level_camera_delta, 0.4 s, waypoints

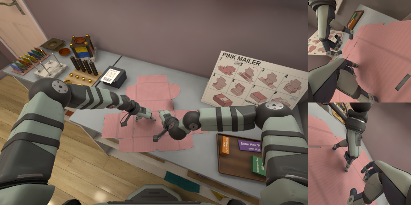R 42 653 347, -4 98 17, -27 -18 95, 31, tips 13 9 91, 13 69 91, 5 37 62, -9 34 55. L -47 702 384, -2 99 11, -100 -2 -3, 61, tips 13 10 102, 13 -90 103, 5 -36 62, -8 -34 55. Base. Head 0 54. Camera 712, 0 81 58, 100 0 0

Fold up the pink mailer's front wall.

R505470438499498500499t500501500i500500501m500500500r500500500 L497518496499503501485t492494500i506500500m500500500r500500500 B500500500
